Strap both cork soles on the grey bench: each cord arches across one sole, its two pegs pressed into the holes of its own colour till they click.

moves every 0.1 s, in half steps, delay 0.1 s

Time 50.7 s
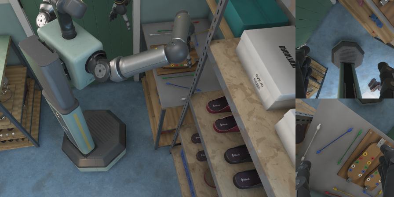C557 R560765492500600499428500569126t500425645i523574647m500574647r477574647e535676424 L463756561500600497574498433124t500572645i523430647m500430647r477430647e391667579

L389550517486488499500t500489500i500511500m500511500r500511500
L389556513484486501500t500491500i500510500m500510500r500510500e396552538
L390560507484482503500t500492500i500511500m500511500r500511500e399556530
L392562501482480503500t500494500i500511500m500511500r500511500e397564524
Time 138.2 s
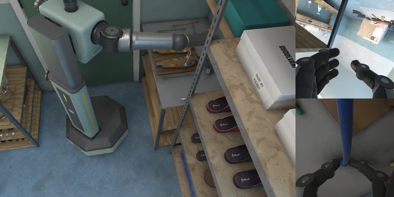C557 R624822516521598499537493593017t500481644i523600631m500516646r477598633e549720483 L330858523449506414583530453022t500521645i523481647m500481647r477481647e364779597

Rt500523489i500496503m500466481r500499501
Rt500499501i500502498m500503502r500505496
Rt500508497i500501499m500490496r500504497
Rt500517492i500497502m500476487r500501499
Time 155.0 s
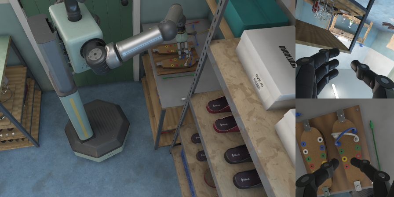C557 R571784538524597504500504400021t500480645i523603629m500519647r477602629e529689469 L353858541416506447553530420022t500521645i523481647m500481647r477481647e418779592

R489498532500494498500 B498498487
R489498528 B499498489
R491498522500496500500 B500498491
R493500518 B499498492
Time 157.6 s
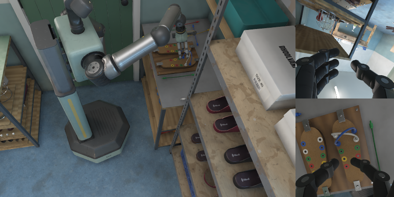C557 R571784538524597504501504400021t500480645i523603629m500519647r477602629e522699469 L357877542413506451548530418022t500521645i523481647m500481647r477481647e423798590

Re496512504 L498516498e502518498
R498502498 L498510498e502510498
hold
hold
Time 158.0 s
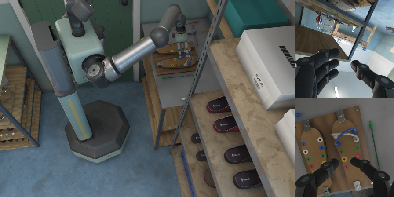C557 R571784538524597504501504400021t500480645i523603629m500519647r477602629e521700469 L356880542413506451548530418022t500521645i523481647m500481647r477481647e423801590

R498498496
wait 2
Rt500498501m500501501
Rt500486504m500514503
Rt500469505m500534504
Rt500454501m500548500
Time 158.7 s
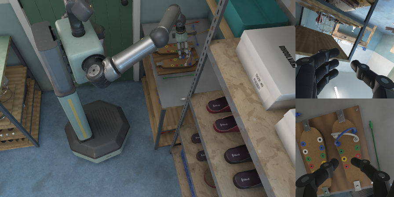C557 R571784538524597504501504400032t500475647i523603629m500525649r477602629e521700469 L356880542413506451548530418022t500521645i523481647m500481647r477481647e423801589

Rt500457497m500543496
hold
Rt500481495
Rm500505499
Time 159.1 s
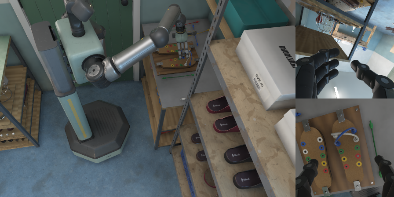C557 R571784538524597504501504400122t500432647i523603629m500571647r477602629e521700469 L356880542413506451548530418022t500521645i523481647m500481647r477481647e423801589

hold
hold
R496498494502506502500t500502499m500496500
R492498490504512504500t500506500m500492500
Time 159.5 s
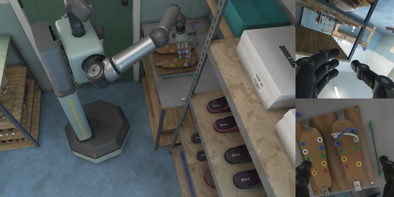C557 R571784538524597504500504400126t500425645i523603629m500574647r477602629e521700468 L356880542413506451548530418022t500521645i523481647m500481647r477481647e423801589

R489498484508518506500t500510500m500489500
R485498477508522508500t500511500m500489500e509496474
R483498473508524510500t500510500m500489500e505488474
R483496475508526510500t500508500m500489500
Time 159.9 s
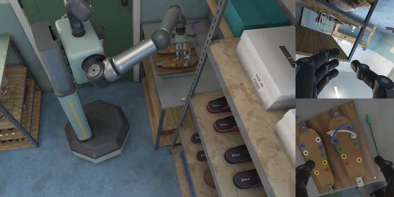C557 R569784535521598505488508401112t500434645i523603629m500563647r477602629e523700464 L356880542413506451548530418022t500521645i523481647m500481647r477481647e423801589

R483496477508526510500t500506500m500489500
R483498475508526510500t500506500m500489500
R483498475508526510500t500507499m500489497e509498470
R483498473506526510500t500508499m500489493e503490474
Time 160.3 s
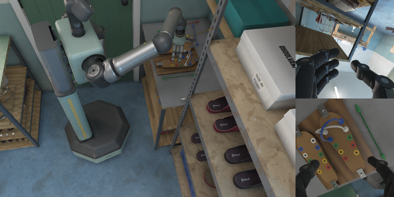C557 R565784530514599508466512407088t500443646i523603629m500549647r477602629e525699456 L356880542413506451548530418022t500521645i523481647m500481647r477481647e423801589

R481498475506526510500t500508499m500489489e505496474
R481498475506526510500t500508500m500490487e509504472
R483498475505526512500t500509497m500490490e509506470
R483498475505526512500t500510493m500490494e505500472
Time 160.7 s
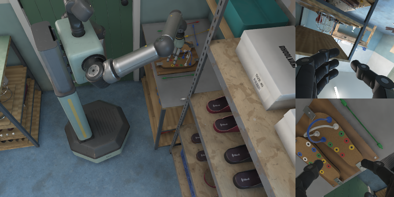C557 R561783525508599510447513416065t500451645i523603629m500534635r477602629e527698449 L356880542413506451548530418022t500521645i523481647m500481647r477481647e423801589

R481498473503526512500t500510490m500489497e501494474
R481498473503526512500t500509488m500490499e503498472
R481500475503526512500t500509489m500490500
R481504475504526510500t500509493
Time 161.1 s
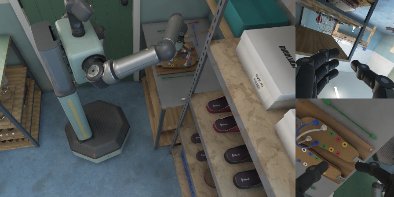C557 R557783520501599512430510429041t500464634i523603629m500522630r477602629e528698442 L356880542413506451548530418022t500521645i523481647m500481647r477481647e423801589

R481506473502526510500t500508497m500495500
R481508473501526512500t500507500m500495500
R479512473501524512500t500506501
R481518473501524512500t500508500
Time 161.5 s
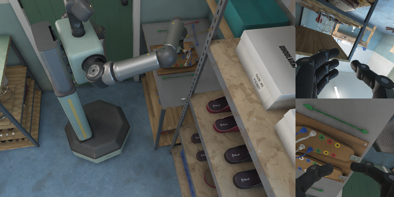C557 R553785515496599514418505442027t500472629i523603629m500516631r477602629e529700436 L356880542413506451548530418022t500521645i523481647m500481647r477481647e423801589

R481524475501524512500t500509500
R481528475500522510500t500505500
R483534477500520510500t500504500
R485536479500518508500t500504499
